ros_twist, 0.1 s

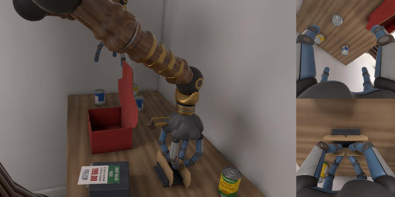R 699 -366 61, 0 0 -100, 71 71 0, 35, tips 0 -28 179, 27 0 178, 0 27 178, -27 0 178. L 605 207 285, 0 0 -100, 0 -100 0, 195, tips 0 110 179, 110 0 179, 0 -110 179, -110 0 179. Base. Camera 376 -928 532, 31 88 -37, 95 -31 6

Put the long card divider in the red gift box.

right_twist: {linear: {x: 0.000, y: 0.000, z: 0.000}, angular: {x: 0.00, y: 0.00, z: 0.00}}
right_gripper: {position: 0.033}
right_thumb: {thumb_x: 0.000, thumb_y: 0.024, thumb_z: 0.001}
right_index: {index_x: -0.024, index_y: 0.000, index_z: -0.001}
right_middle: {middle_x: 0.000, middle_y: -0.024, middle_z: -0.001}
right_ring: {ring_x: 0.023, ring_y: 0.000, ring_z: -0.001}
left_twist: {linear: {x: 0.000, y: 0.000, z: 0.000}, angular: {x: 0.00, y: 0.00, z: 0.00}}
left_gripper: {position: 0.195}
left_thumb: {thumb_x: 0.000, thumb_y: 0.000, thumb_z: 0.000}
left_index: {index_x: 0.000, index_y: 0.000, index_z: 0.000}
left_middle: {middle_x: 0.000, middle_y: 0.000, middle_z: 0.000}
left_ring: {ring_x: 0.000, ring_y: 0.000, ring_z: 0.000}
cmd_vel: {linear: {x: 0.000, y: 0.000}, angular: {z: 0.00}}
